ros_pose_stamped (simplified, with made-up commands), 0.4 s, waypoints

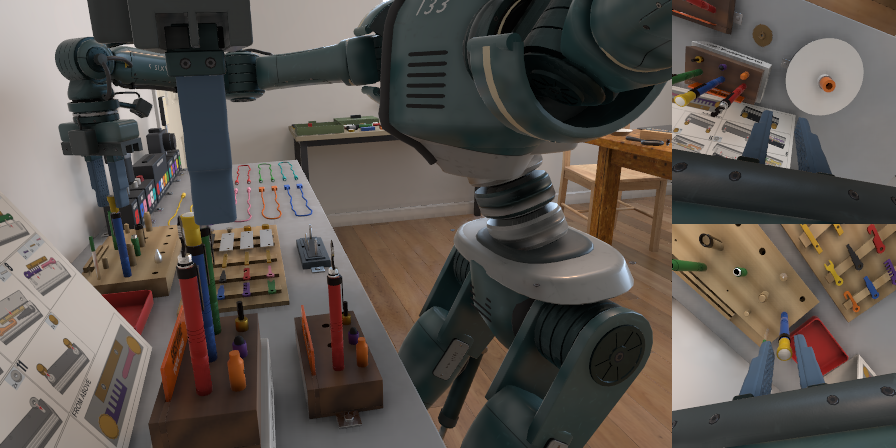R 547 -201 167, -1 -1 -100, -85 52 0, 24. L 383 356 290, 1 -1 -100, 0 100 -1, 27. Base. Camera 378 633 354, -21 -93 -30, -97 24 -5
right_pose: {position: {x: 0.5468, y: -0.2005, z: 0.1670}, orientation: {x: 0.490, y: -0.872, z: 0.002, w: 0.005}}
right_gripper: {position: 0.0242}
left_pose: {position: {x: 0.3826, y: 0.3560, z: 0.2903}, orientation: {x: -0.001, y: 1.000, z: -0.006, w: 0.006}}
left_gripper: {position: 0.0267}
base: {forward: 0.0000, left: 0.0000, turn_left: 0.000}

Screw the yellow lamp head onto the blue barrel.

right_pose: {position: {x: 0.5460, y: -0.1997, z: 0.1688}, orientation: {x: 0.807, y: -0.590, z: 0.001, w: 0.007}}
left_pose: {position: {x: 0.3824, y: 0.3560, z: 0.2905}, orientation: {x: -0.001, y: 1.000, z: -0.006, w: 0.006}}
